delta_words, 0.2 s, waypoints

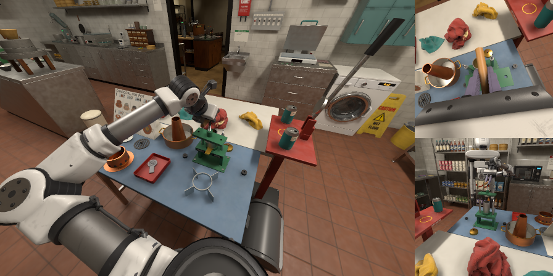R 12 317 486, 33 75 57, 87 0 -49, 18. Base. Head 7 41. Camera 675, 0 66 75, 100 0 0

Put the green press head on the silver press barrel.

R left 12 up 14 away 20 tipaway 1 ccw 5 close 10 B500500500 E503501
